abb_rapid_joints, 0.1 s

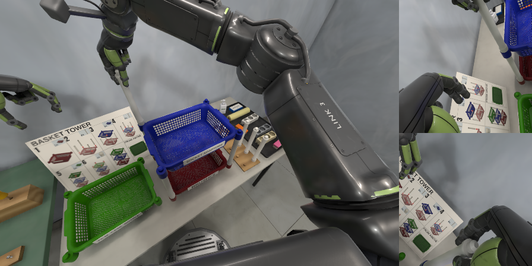R joints 112 -3 -81 58 92 -72 24, 531 154 504, -1 3 -100, 74 67 1, 14, tips 15 31 125, 24 59 126, 6 61 124, -10 43 56, -22 42 51. L joints 87 73 -53 95 100 -88 -10, 458 374 457, -1 0 -100, -82 57 1, 65, tips 15 -7 124, 24 -87 125, 6 -87 125, -10 -40 66, -22 -39 59. Torso joints 465. Base. Head -10 47. Camera 102 -11 693, 67 -12 -73, -17 -98 0
T_ROB_R: MoveAbsJ [112.2,-3.3,-80.9,58.4,91.6,-72.5,24.5], vmax, fine, tool0;
T_ROB_R: g_MoveTo 13.6;
T_ROB_R: Set_thumb [15.1,31.2,124.6];
T_ROB_R: Set_index [24.1,58.9,125.9];
T_ROB_R: Set_middle [6.0,60.6,124.5];
T_ROB_R: Set_ring [-10.2,42.7,56.0];
T_ROB_R: Set_little [-21.8,41.8,50.6];
T_ROB_L: MoveAbsJ [87.4,72.9,-53.3,95.1,99.8,-88.4,-10.1], vmax, fine, tool0;
T_ROB_L: g_MoveTo 64.7;
T_ROB_L: Set_thumb [14.7,-7.1,124.4];
T_ROB_L: Set_index [24.2,-86.8,125.4];
T_ROB_L: Set_middle [6.3,-86.8,125.1];
T_ROB_L: Set_ring [-9.8,-40.5,66.0];
T_ROB_L: Set_little [-21.7,-39.3,59.3];
Set_torso [464.6];
Set_base [0.0,0.0,0.0];
Set_head [-10.0,47.0];

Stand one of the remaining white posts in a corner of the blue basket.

T_ROB_R: MoveAbsJ [113.2,-3.3,-82.6,58.2,93.3,-71.6,24.3], vmax, fine, tool0;
T_ROB_R: g_MoveTo 19.2;
T_ROB_R: Set_thumb [15.2,27.7,124.7];
T_ROB_R: Set_index [24.2,63.0,125.9];
T_ROB_R: Set_middle [6.0,64.6,124.4];
T_ROB_R: Set_ring [-10.3,43.0,55.9];
T_ROB_R: Set_little [-21.4,41.8,50.5];
T_ROB_L: Set_thumb [14.8,-7.2,124.4];
T_ROB_L: Set_index [24.7,-87.4,124.7];
T_ROB_L: Set_middle [6.2,-87.3,125.2];
T_ROB_L: Set_ring [-9.9,-40.4,65.9];
T_ROB_L: Set_little [-21.4,-39.3,59.0];
Set_base [-0.1,0.0,0.0];
